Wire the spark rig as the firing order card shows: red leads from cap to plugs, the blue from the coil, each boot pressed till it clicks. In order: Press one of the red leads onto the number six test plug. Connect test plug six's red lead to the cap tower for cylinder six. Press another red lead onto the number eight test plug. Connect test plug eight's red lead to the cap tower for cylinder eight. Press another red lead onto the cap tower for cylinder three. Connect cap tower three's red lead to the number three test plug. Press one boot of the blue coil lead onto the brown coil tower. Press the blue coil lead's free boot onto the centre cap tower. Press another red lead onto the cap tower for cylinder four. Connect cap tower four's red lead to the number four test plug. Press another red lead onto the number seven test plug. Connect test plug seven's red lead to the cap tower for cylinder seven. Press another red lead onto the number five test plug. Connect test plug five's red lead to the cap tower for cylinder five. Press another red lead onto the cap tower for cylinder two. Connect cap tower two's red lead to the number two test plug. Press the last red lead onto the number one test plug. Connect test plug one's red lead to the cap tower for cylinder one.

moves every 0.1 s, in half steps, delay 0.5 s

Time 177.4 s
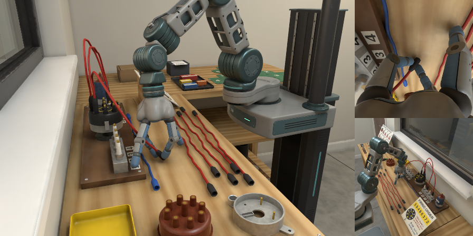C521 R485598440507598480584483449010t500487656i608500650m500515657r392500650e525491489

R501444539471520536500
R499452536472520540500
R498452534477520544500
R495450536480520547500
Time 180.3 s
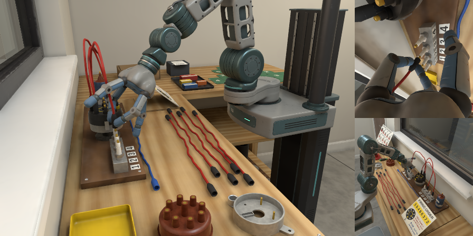C521 R456573441448573456571509430010t500487656i598500655m500515657r402500656e541484500

hold
hold
hold
R501510502t500519489i501500499m500468478r498500499
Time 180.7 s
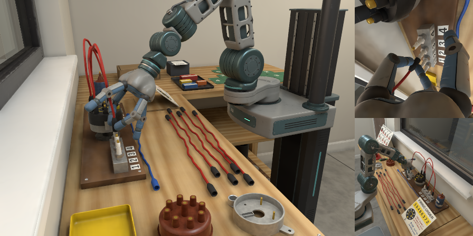C521 R456575441448573456571509430010t500487656i598500655m500515657r402500656e540485499

R501518502t500526482m500458465
R500524500t500527481m500457464r499500500
R500524500i499500501r501500500
R501528502t500525483r502500501
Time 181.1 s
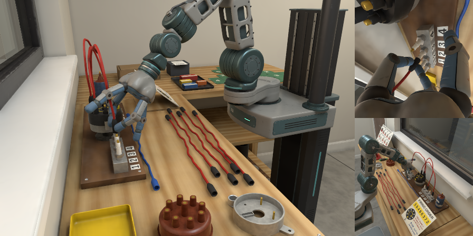C521 R456576441447573456571509430010t500487656i598500655m500515657r402500656e539485499

R501532502
R501534502
R499524498
hold
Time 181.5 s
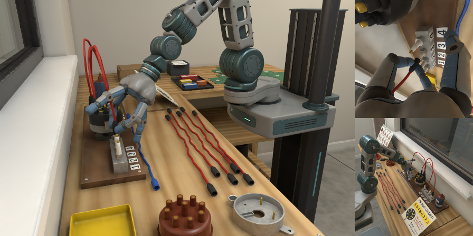C521 R456578441447572456571510430008t500489654i599500655m500515657r401500655e538485498

R499520498503500496500
hold
hold
R500510500
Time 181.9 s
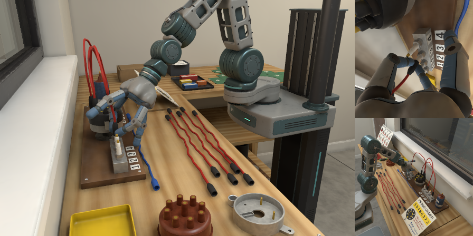C521 R456580441447572456571509430008t500488654i598500656m500515657r402500656e536485497

R500502500500500500500t500525483m500458465
R500500500t500518489i506500496m500467476r493500497
Rt500504498i515500491m500487492r485500491
Rt500493502i519500488m500503499r481500488
